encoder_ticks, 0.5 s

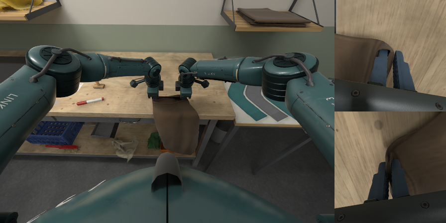R joints 87 9 -115 54 -90 57 138, 632 -83 702, 27 -1 -96, -96 -2 -27, 7. L joints 90 4 -121 52 97 -55 -41, 632 63 705, 27 1 -96, 96 -1 27, 10. Torso joints 506. Base. Head 0 49. Camera 107 0 1185, 66 0 -75, 0 -100 0
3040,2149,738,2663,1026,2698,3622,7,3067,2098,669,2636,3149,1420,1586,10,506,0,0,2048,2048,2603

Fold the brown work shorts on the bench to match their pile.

3034,2143,740,2649,1027,2696,3614,6,3061,2094,671,2621,3151,1419,1576,6,506,8,0,2048,2049,2602
